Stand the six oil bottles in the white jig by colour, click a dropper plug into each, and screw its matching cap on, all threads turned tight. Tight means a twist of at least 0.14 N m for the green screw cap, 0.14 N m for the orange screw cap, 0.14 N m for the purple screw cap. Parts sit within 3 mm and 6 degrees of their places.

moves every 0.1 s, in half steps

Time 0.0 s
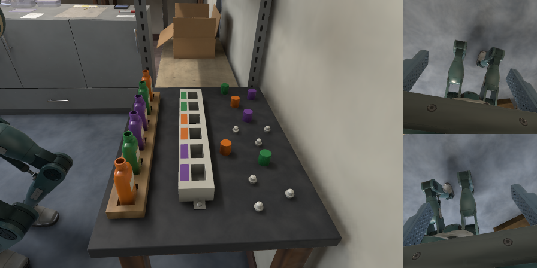C538 R379533353500600499493499400110e327499304 L397531439499600500493500400110e351489498

hold
B501499503
B502498511
B505496521
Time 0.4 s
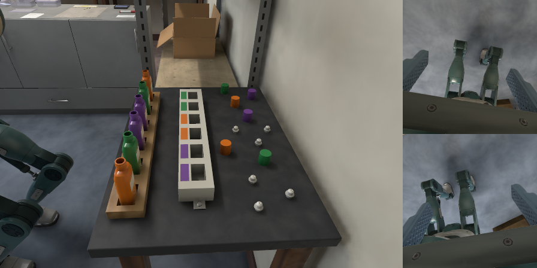C538 R381533354500600499495499400110e329499304 L397531441499600500496500400110e350489498

B508494532
B510491542
B512489551
B514488558
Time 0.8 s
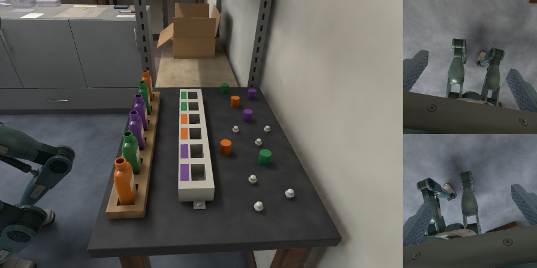C538 R393533362500600499509499400110e346499305 L397531450499600500509500400110e344489500

B516487566
B517486571
B518486574
B519485578
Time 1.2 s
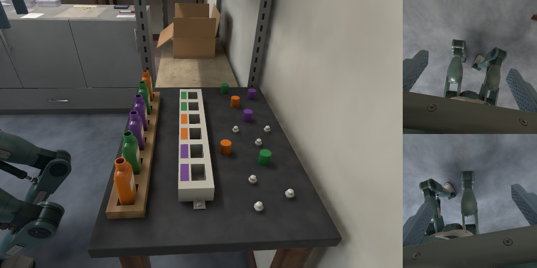C538 R410533378500600499530499405110e375499312 L394531465499600500531500405110e332489502

B520485579
B520485578
B519485576
B517486574
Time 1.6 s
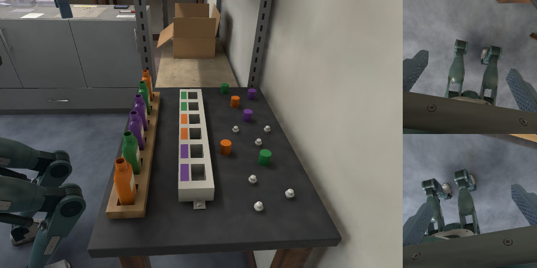C538 R424533400500600499552499414110e406499327 L388531480499600500552500415110e319489502

B516487569
B515488563
B514489556
B511491546
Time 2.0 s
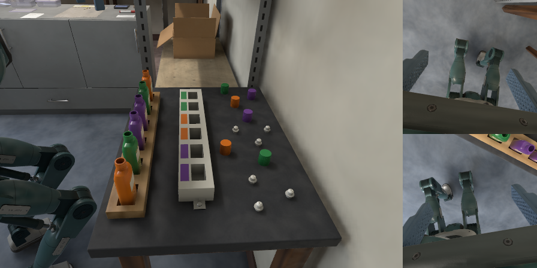C538 R431533418500600499567499426110e427499345 L381531491499600500567500426110e308489499

B509492537
B506494527
B504497517
hold
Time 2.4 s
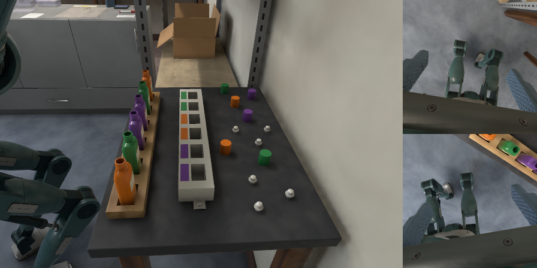C538 R433533426500600499572499431110e436499354 L378531494499600500572500431110e303489497

hold
hold
hold
hold
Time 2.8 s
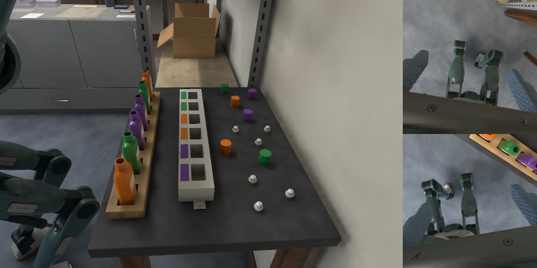C538 R432533426500600499572499431110e436499354 L377531495499600500572500431110e303489497

R515512478500530500460e509518480
R532526455500562500460e522540458
R545536437500584502460e526558446
R548540430500594502460e524568440
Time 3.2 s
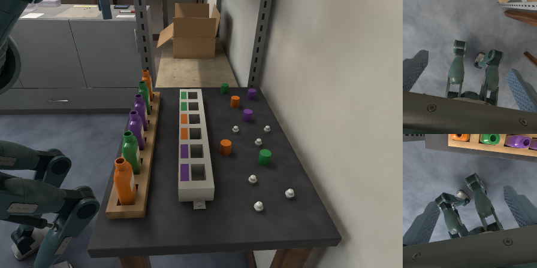C538 R438538417500600500539500408090e440507346 L377531494499600500572500431110e303489497

R550544428498600500460e517570439
R552544428498602500500e514576443
R550548430500602500500e510582446
R549554432500602500500e505582451
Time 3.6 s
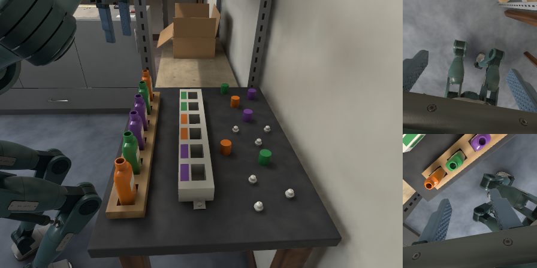C538 R451549400500600500455500411051e443524333 L377531495499600500572500431110e303489497

R543562437498600500500
R539570446498600500500
R530580459498600500500
R522584469498596500500
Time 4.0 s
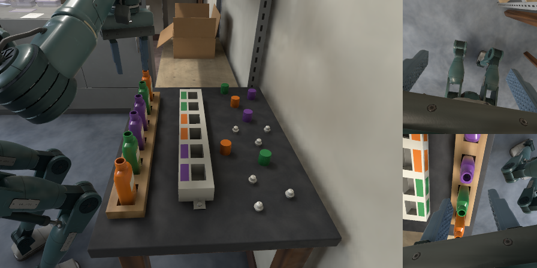C538 R459566389499600500406499466050e442541324 L377531494499600500572500431110e303489497

R514574482500570498500
R507554491500542498500
R502528498500518500500
hold
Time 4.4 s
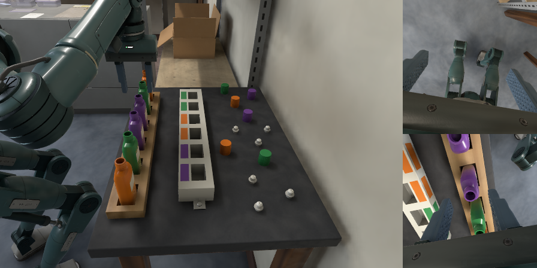C538 R460576387500600500400500494050e440549321 L377531495499600500572500431110e303489497

R498500500500500500500
hold
R500504500
R500526502
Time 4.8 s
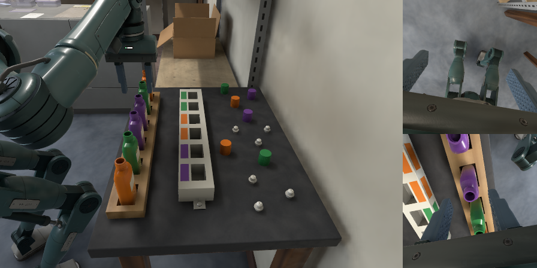C538 R460577387500600500400500494050e440549320 L377531495499600500572500431110e303489497

R501550504
R501558504
R500554502500500500487
R500540500
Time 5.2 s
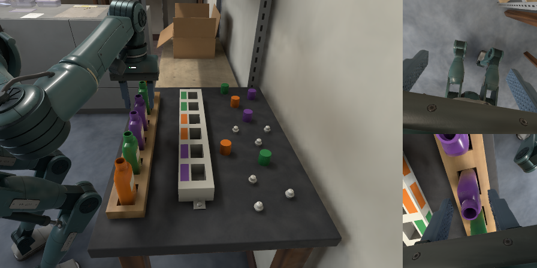C538 R460587387500600499400500494050e438553319 L377531495499600500572500431110e303489497

R500524500
hold
hold
R500500500500500500485
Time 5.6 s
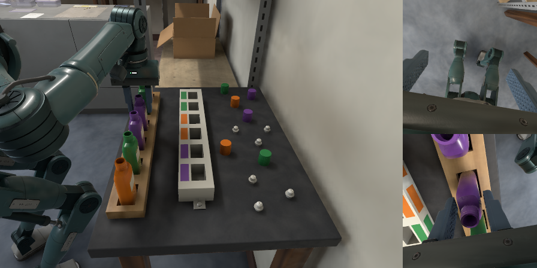C538 R460590387500600499400500493033e438554318 L377531495499600500572500431110e303489497

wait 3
R500500500500500500492
hold
hold
R500500500500500500504
Re497492496 Le502500500
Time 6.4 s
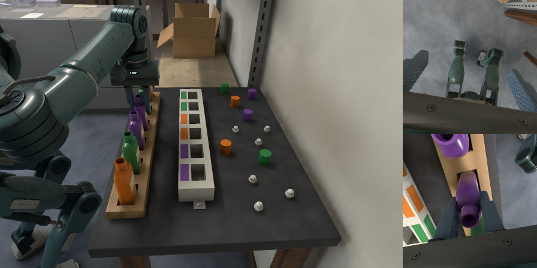C538 R460590387500600499400500494028e438554318 L377531495499600500572500431110e303489497

hold
R498500500500500500500
hold
R500500500e498490498 Le500500500
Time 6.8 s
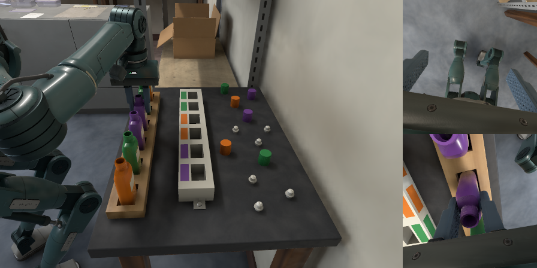C538 R460590387500600500400500494028e438553318 L377531495499600500572500431110e303489497

Re498488498
hold
hold
hold
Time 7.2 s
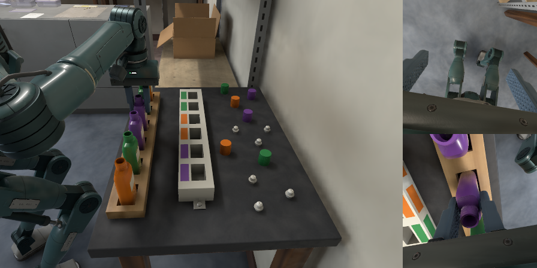C538 R460590387500600499400500494028e437551318 L377531495499600500572500431110e303489497

Re498490498 Le500502500
hold
hold
hold
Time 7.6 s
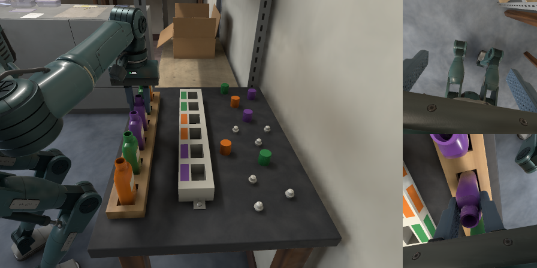C538 R460590387500600499400500494028e437550318 L377531495499600500572500431110e303489497

Re498490498 Le502500500
hold
hold
Re495488497
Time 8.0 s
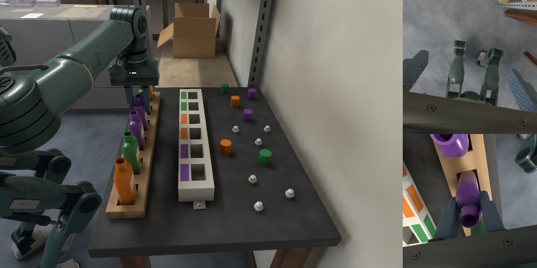C538 R460590387500600500400500494028e437549317 L377531495499600500572500431110e303489497

hold
hold
Re495486497
Re495484497
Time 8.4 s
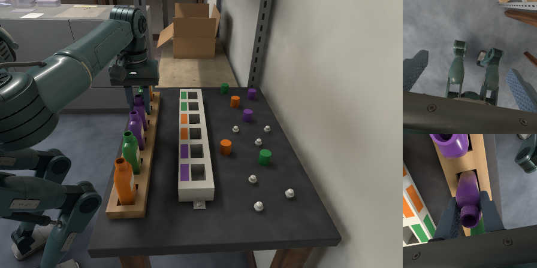C538 R460590387500600499400500494028e437547317 L377531495499600500572500431110e303489497

Re493472497
hold
Re496478499
Re494468499
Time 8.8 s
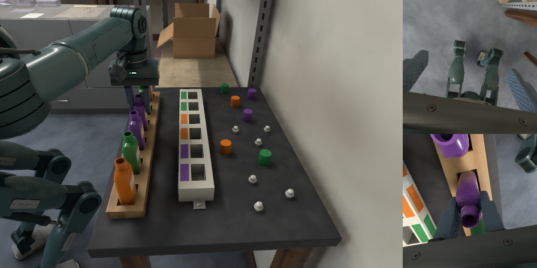C538 R460590387500600499400500493028e436542317 L377531494499600500572500431110e303489497

Re492460499
Re490454499
R500502498e486444502
Re485436508
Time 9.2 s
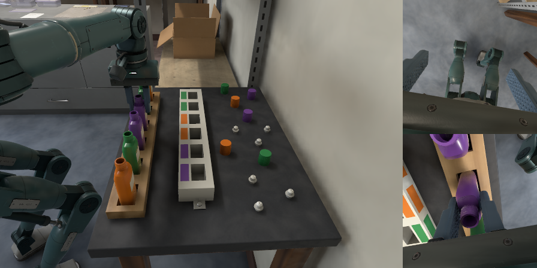C538 R460590387500600499400500493028e434532317 L377531495499600500572500431110e303489497

R500502500500502502500e484434512
R500498500e482432517
R500470500500500500500e480446513
R502436500e480464503
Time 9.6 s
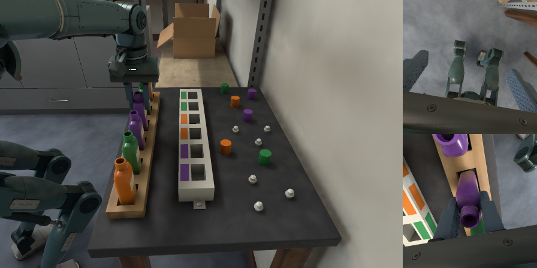C538 R460586387500600499400500493028e430518320 L377532495499600500572500431110e303489497

R504408497e478470499
R507398493
R519402477
R534414457
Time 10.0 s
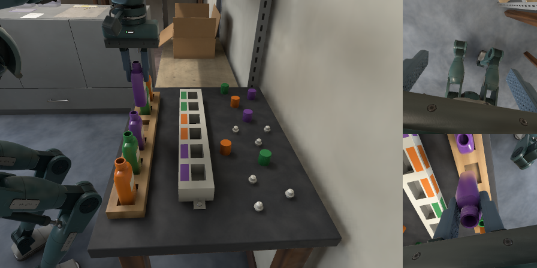C538 R463565384500600500400500493028e425513320 L377531495499600500572500431110e303489497

R552438438
R562460424
R567482418
R568498415
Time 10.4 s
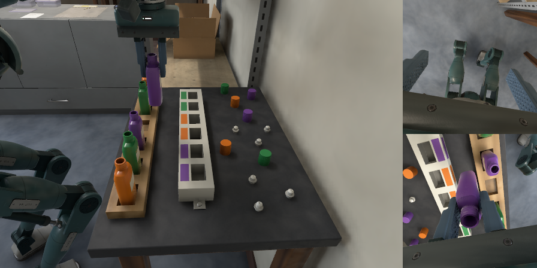C538 R476557368499600500400499494028e423515317 L377531495499600500572500431110e303489497

R570506413
R570510413
R568522415498502498500
R565538420
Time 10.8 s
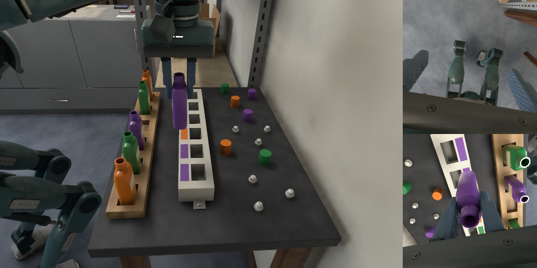C538 R490560349499600501400499495028e425519315 L377531495499600500572500431110e303489497

R555560431
R543578447
R528578468
R514564486
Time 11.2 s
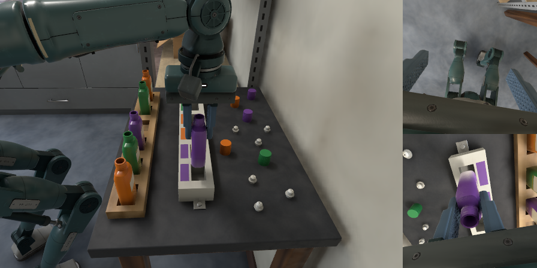C538 R498573340499600500400499495028e428526315 L377531494499600500572500431110e303489497

R505538495
R502512498500500498500
hold
hold
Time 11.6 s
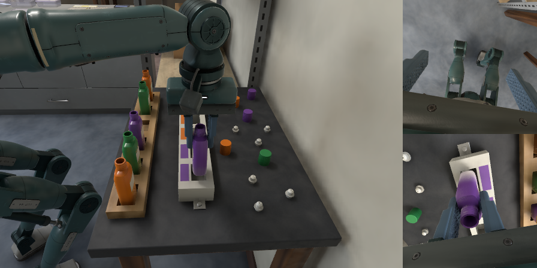C538 R498578339500600500400500495028e428527314 L377531495499600500572500431110e303489497

R498510502
R496520503
R498526502
R500530500
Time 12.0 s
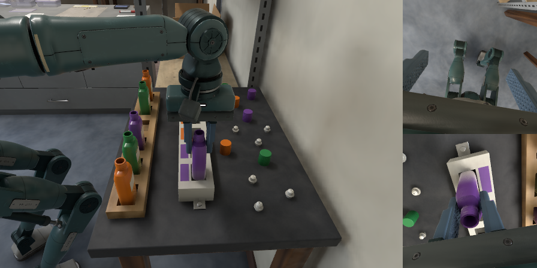C538 R498583339500600500400500495028e428527314 L377531495499600500572500431110e303489497

R500536500
R500536500
R500526500
R500514500498500500516
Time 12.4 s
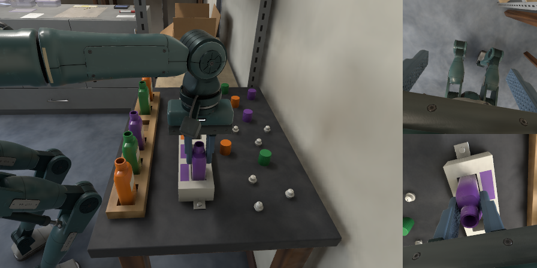C538 R498589339500600500400500494028e428529313 L377531495499600500572500431110e303489497

R498506500
hold
hold
hold
hold
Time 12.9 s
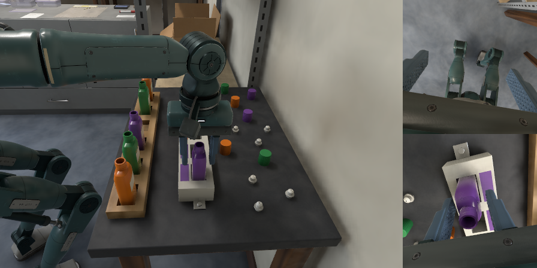C538 R498590339499600499400499494044e428529314 L377531495499600500572500431110e303489497

R500472500502500500506
R500440500
R494416503
R485412510
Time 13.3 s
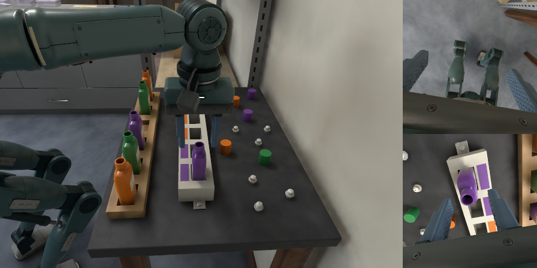C538 R497576340500600500400500495050e427526314 L377531495499600500572500431110e303489497

R464430528
R442456545
R429482553
R422500558500500502500
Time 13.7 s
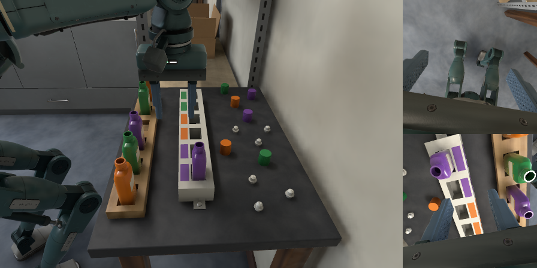C538 R484568350500600500400500494050e421520312 L377531495499600500572500431110e303489497

R420510560
R422514558
R424514558
R427516555
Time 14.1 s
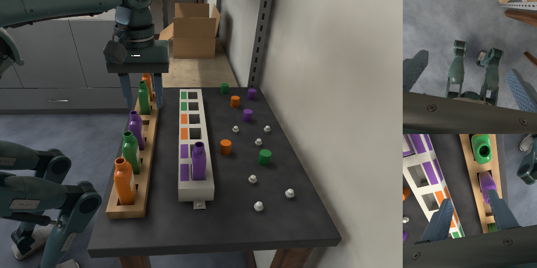C538 R467571362500600499400500494050e414517310 L377531495499600500572500431110e303489497

R444524543
R469528523
R487520510
R497508505
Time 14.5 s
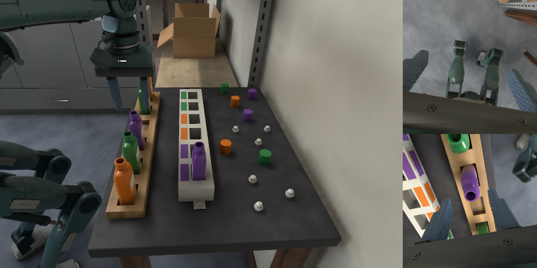C538 R461575367500600499400500494050e413517309 L377531494499600500572500431110e303489497

hold
hold
R500526500500498500500
R498552502
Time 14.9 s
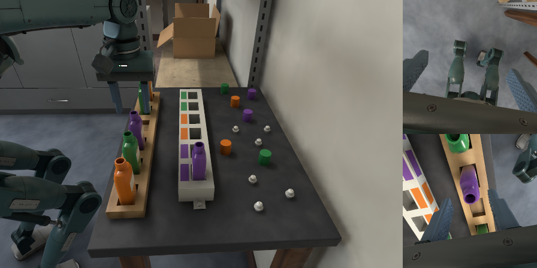C538 R461579367500600500400500494050e414517309 L377531495499600500572500431110e303489497

R500560502
R500556500500500500487
R500540500
R500522500
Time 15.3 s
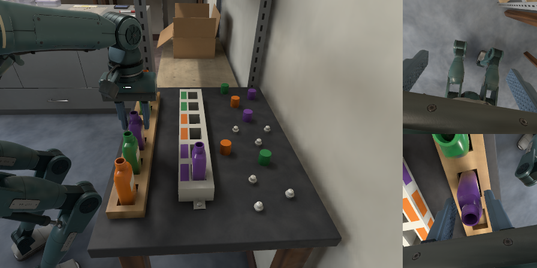C538 R461590367500600500400500494037e416519309 L377531495499600500572500431110e303489497

R500508500
hold
hold
R500500500500500500486
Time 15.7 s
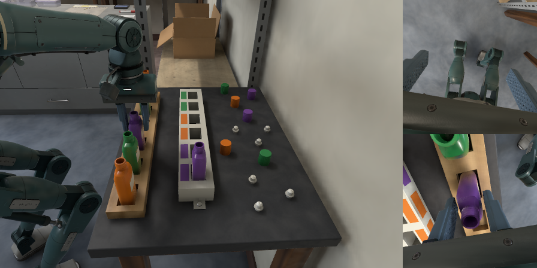C538 R461590367500600500400500494036e416519310 L377531495499600500572500431110e303489497

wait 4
R500500500500500500493
hold
hold
R502468500
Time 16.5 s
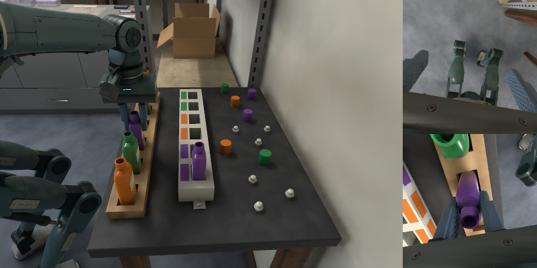C538 R461590367500600500400500494028e416519310 L377531495499600500572500431110e303489497

R510436497500500500504
R539432488
R571448477
R593472472
